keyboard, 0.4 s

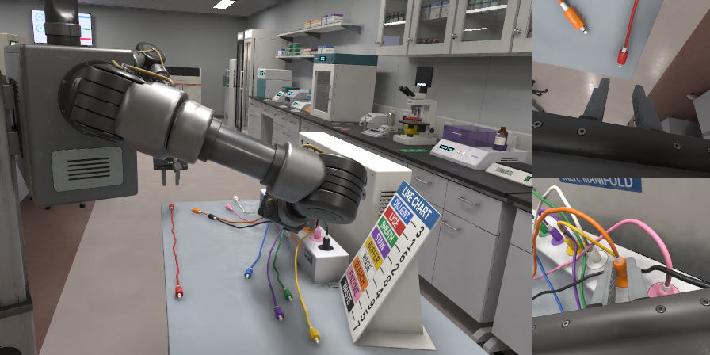R 138 416 1116, 48 45 75, 84 1 -54, 15. L -314 407 1429, -10 90 43, -97 0 -22, 32. Base. Camera 519, 1 25 97, 100 -5 0

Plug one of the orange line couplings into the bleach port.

R> f20 k2 j2 x15
